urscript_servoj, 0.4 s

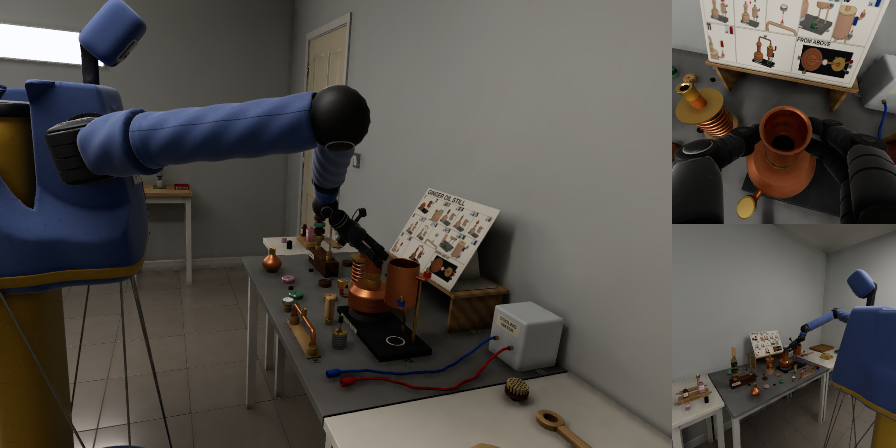R joints 105 35 -119 117 -46 -41 -119, 859 -86 223, 72 14 -68, 19 -98 0, 49, tips 0 -36 176, 15 34 177, -15 37 178. Torso joints 724. Base. Camera 253 -1334 656, 34 91 -23, 94 -34 7
servoj([1.8392, 0.6069, -2.0717, 2.0403, -0.8030, -0.7174, -2.0802])
rq_move(173)
set_thumb([0.000, -0.036, 0.176])
set_index([0.015, 0.034, 0.177])
set_middle([-0.015, 0.037, 0.178])
set_torso([0.724])
set_base([0.000, 0.000, 0.0000])

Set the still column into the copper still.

servoj([1.8267, 0.6050, -2.0803, 2.0361, -0.7851, -0.7294, -2.0913])
rq_move(197)
set_thumb([0.000, -0.009, 0.168])
set_index([0.015, 0.013, 0.171])
set_middle([-0.015, 0.012, 0.171])
set_base([0.000, 0.000, -0.0002])
